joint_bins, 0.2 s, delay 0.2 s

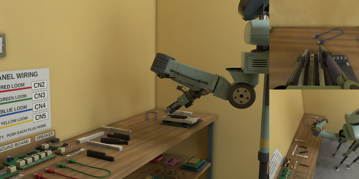R joints 2 110 103 128 131 92 -119, 586 -392 75, 78 -23 -59, -29 -96 -1, 30. Torso joints 619. Base. Camera 315 1402 440, 25 -96 -14, -97 -26 0

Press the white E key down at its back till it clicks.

129 126 130 128 131 128 127 65 128 128 128 128
